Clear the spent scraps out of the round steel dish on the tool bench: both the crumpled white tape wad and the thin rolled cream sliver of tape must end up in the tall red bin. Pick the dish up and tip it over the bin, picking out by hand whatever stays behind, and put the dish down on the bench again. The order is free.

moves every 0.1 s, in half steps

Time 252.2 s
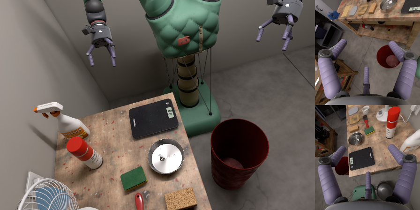C554 R422638404516551415407477470102e426531495 L579637400457551426417510555102e595539501

R500498503 L500496503
R502500494
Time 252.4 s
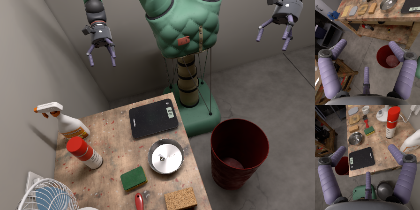C554 R422638404516551415407477469102e426531495 L579637400457551426417510555102e595539501

R507508482500498503495
R516522459500494506500
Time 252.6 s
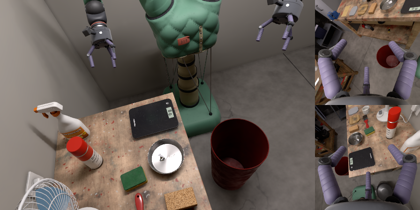C554 R423639402516551415408477469100e425531494 L579637400457551426417510555102e595539501

R529536432502490507486
R537550413502488510500
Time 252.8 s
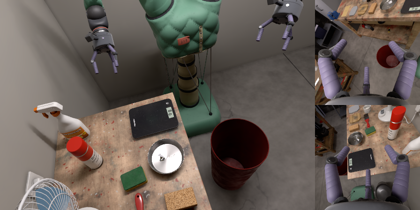C554 R425643396517552416409475466088e423534490 L579637400457551426417510555102e595539501

R541556399502486513489
R544560396504486514500
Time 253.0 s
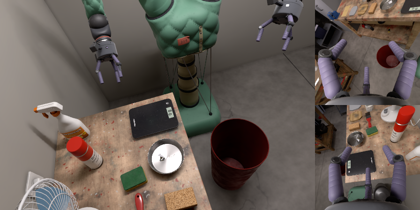C554 R429648387519553418412472462079e421538483 L579637400457551426417510555102e595539501

R544562396504486514487 L500498503
R545564397502486513500
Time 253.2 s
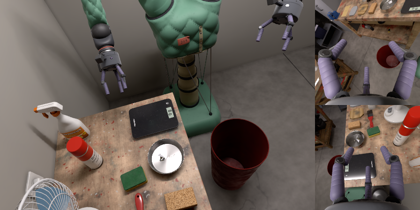C554 R432654378520555419415469458068e420543474 L579637400457551426417510555102e595539501

R544564398502486513485
R543566397502486513500
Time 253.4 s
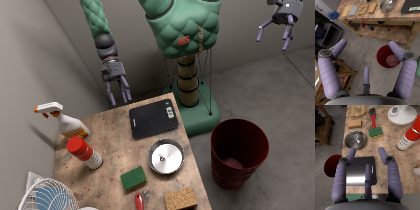C554 R436660369522557420418466454057e420549466 L579637400457551426417510555102e595539501

R543568397502486513483
R541570399502486513500
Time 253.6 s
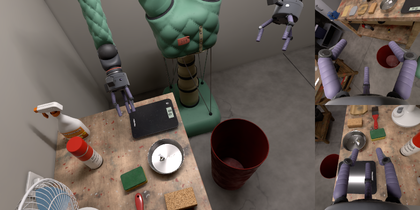C554 R439664362523558422420465451049e421556458 L579637400457551426417510555102e595539501

R543572400504486514485
R542572402504486514500
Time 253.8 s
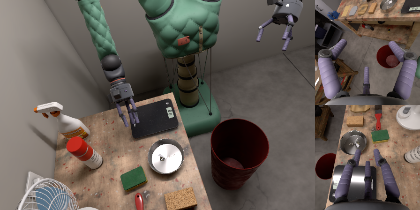C554 R444672351524560424425462446034e423562450 L579637400457551426417510555102e595539501

R540576403502486513500
R537574410502486513500
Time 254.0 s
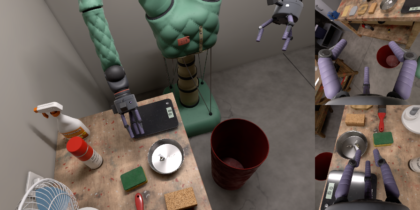C554 R447679342525562426429460442034e425569442 L579637400457551426417510555102e595539501

R532570419501488511500
R525556437501490511500
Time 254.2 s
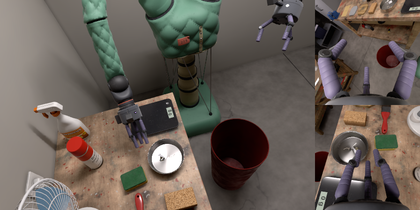C554 R450685335526563427433458439034e427577436 L579637400457551426417510555102e595539501

R516540456
R509520477
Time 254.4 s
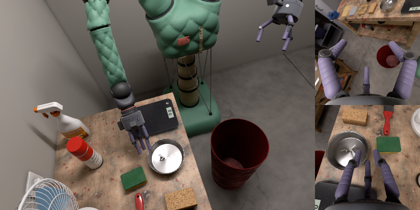C554 R452689332526564428435456438034e429582432 L579637400457551426417510555102e595539501

R503506490
hold
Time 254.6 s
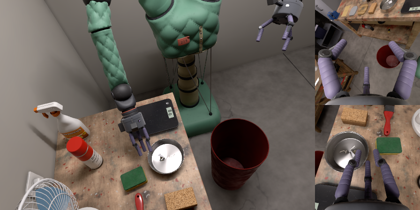C554 R452690331526564428435456438034e429583431 L579637400457551426417510555102e595539501

hold
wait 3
R499494504
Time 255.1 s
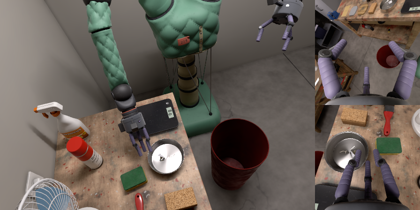C554 R452690331526564428435456438034e430584431 L579637400457551426417510555102e595539501

hold
hold
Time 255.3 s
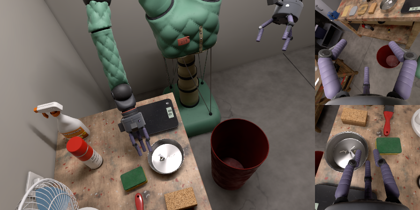C554 R452690331526564427435456438034e429583431 L579637400457551426417510555102e595539501

R500494503
hold
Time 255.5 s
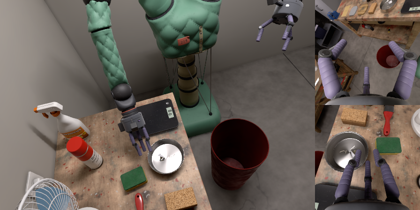C554 R452690331526564427435456438034e429583431 L579637400457551426417510555102e595539501

hold
R500508500
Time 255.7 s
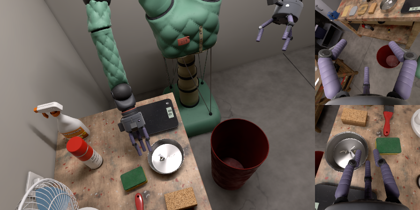C554 R452689331526564427435456438034e429583431 L579637400457551426417510555102e595539501

R500522497500498500496
R500538494
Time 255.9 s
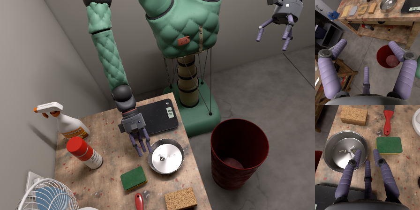C554 R452692330526564428435456438034e429584431 L579637400457551426417510555102e595539501

R502546491500500500494
R503544490
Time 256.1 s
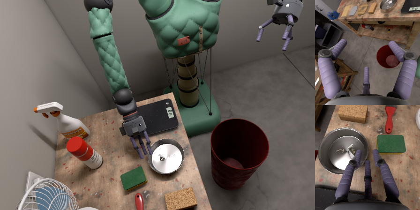C554 R452696329526564428435456438029e429588429 L579637400457551426417510555102e595539501

R505540491499500502493
R506534492
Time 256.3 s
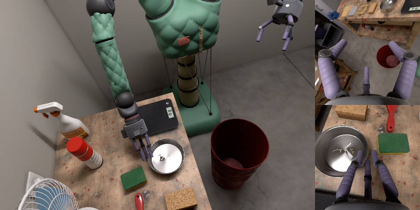C554 R452700328526564428435456438025e430592428 L579637400457551426417510555102e595539501

R507530495
R507520495
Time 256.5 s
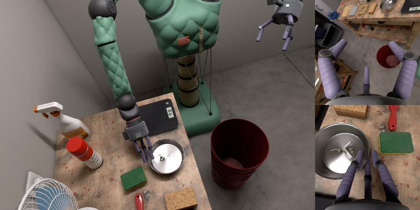C554 R453703328526564428436456438025e431595427 L579637400457551426417510555102e595539501

R504514498
hold
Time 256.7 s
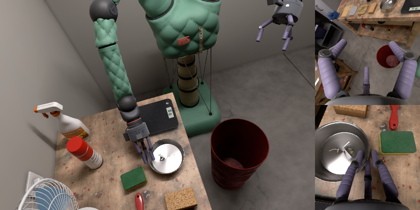C554 R453704327526564428436456438025e431597427 L579637400457551426417510555102e595539501

R502502501
hold
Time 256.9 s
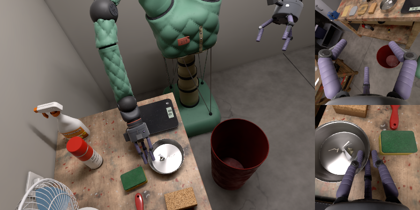C554 R453704327526564428435456438025e431597427 L579637400457551426417510555102e595539501

R500496503500500500475
hold
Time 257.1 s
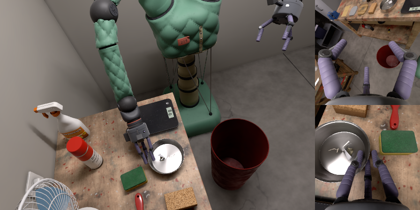C554 R453704327526564428436456438025e431597427 L579637400457551426417510555102e595539501

hold
hold
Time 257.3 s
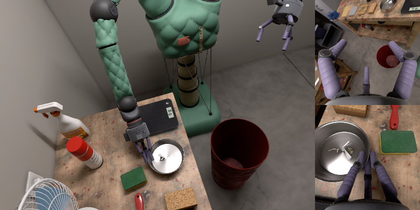C554 R453704327526564428436456438009e431597427 L579637400457551426417510555102e595539501

hold
R500498503
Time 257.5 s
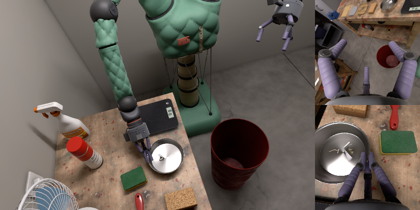C554 R453704327526564428435456438008e431597427 L579637400457551426417510555102e595539501

R500496503500500500500
R500488503
R500476503
